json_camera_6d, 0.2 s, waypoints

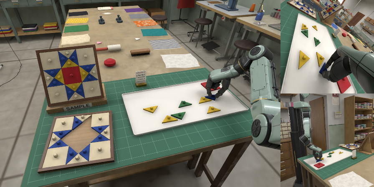R 378 3 876, 0 78 63, -92 -24 30, 2, tips 20 41 149, 22 72 150, 8 53 89, -14 49 80. Base. Camera 583, 0 -78 -63
{"arm": {"position": [0.378, 0.003, 0.876], "rotation": [-0.386, 0.582, -0.716, -0.922, -0.244, 0.300], "gripper": 0.002, "thumb": [0.020, 0.041, 0.149], "index": [0.022, 0.072, 0.150], "middle": [0.008, 0.053, 0.089], "ring": [-0.014, 0.049, 0.080]}, "base": [0.000, 0.000, 0.000]}

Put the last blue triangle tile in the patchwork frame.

{"arm": {"position": [0.378, 0.002, 0.876], "rotation": [-0.386, 0.582, -0.716, -0.922, -0.244, 0.300], "gripper": 0.000, "thumb": [0.020, 0.042, 0.149], "index": [0.022, 0.071, 0.150], "middle": [0.008, 0.053, 0.089], "ring": [-0.014, 0.049, 0.080]}, "base": [0.000, 0.000, 0.000]}
